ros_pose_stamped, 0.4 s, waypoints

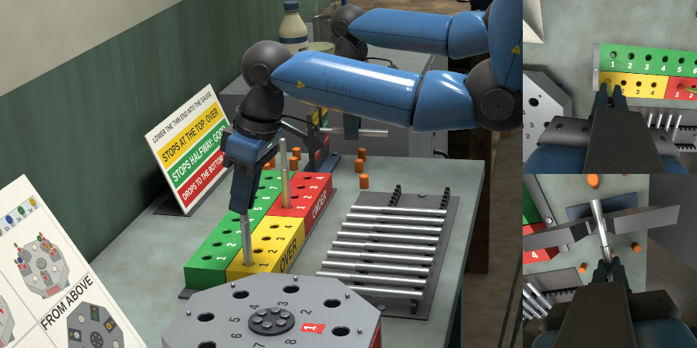R 430 -348 82, 1 0 -100, -10 -100 0, 14. L 541 151 147, 27 -6 -96, -20 -98 0, 13. Base. Camera 219 1328 681, 22 -90 -37, -98 -21 -8
right_pose: {position: {x: 0.4299, y: -0.3481, z: 0.0822}, orientation: {x: 0.999, y: -0.050, z: 0.004, w: 0.000}}
right_gripper: {position: 0.0141}
left_pose: {position: {x: 0.5409, y: 0.1507, z: 0.1472}, orientation: {x: 0.985, y: -0.101, z: 0.137, w: 0.015}}
left_gripper: {position: 0.0129}
base: {forward: 0.0000, left: 0.0000, turn_left: 0.000}

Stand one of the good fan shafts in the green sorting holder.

right_pose: {position: {x: 0.4292, y: -0.3480, z: 0.0909}, orientation: {x: 0.999, y: -0.050, z: -0.002, w: 0.000}}
right_gripper: {position: 0.0001}
left_pose: {position: {x: 0.5414, y: 0.1507, z: 0.1460}, orientation: {x: 0.986, y: -0.101, z: 0.132, w: 0.015}}
left_gripper: {position: 0.0279}
base: {forward: 0.0001, left: 0.0000, turn_left: 0.000}
